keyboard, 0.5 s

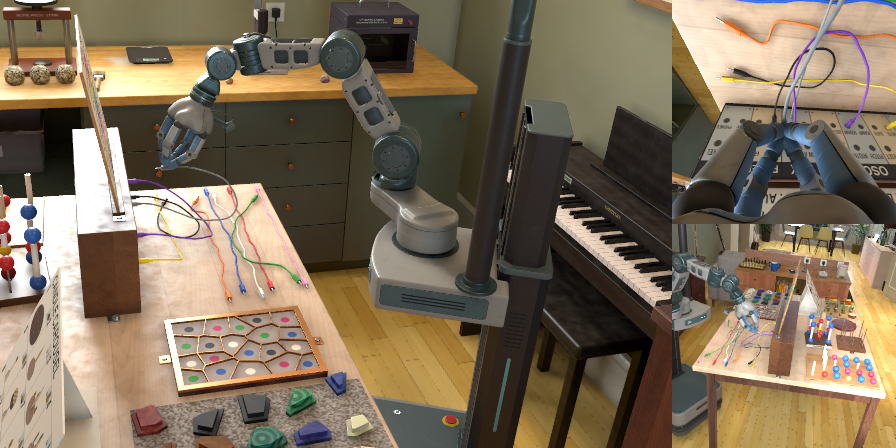R -349 762 1782, -44 88 -19, -30 -35 -89, 1, tips 0 -11 159, 12 0 160, 0 9 158, -9 0 158. Base. Camera 925, 3 45 89, 100 -7 0

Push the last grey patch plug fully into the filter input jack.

> a62 f16 s6 e2 x1 thumb 0 6 -6 index -9 0 -10 middle 0 -8 -10 ring 9 0 -10
